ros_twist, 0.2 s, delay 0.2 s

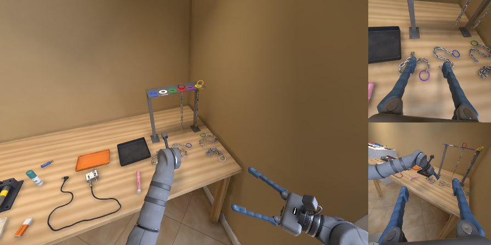R 430 -121 219, 45 88 -12, 86 -39 33, 124. L 668 212 78, 73 24 -64, 31 -95 -1, 75. Camera 106 17 702, 79 16 -59, 20 -98 0

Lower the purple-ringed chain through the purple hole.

right_twist: {linear: {x: 0.000, y: 0.000, z: 0.000}, angular: {x: 0.00, y: 0.00, z: 0.00}}
right_gripper: {position: 0.124}
left_twist: {linear: {x: 0.000, y: 0.000, z: 0.000}, angular: {x: 0.00, y: 0.00, z: 0.00}}
left_gripper: {position: 0.075}
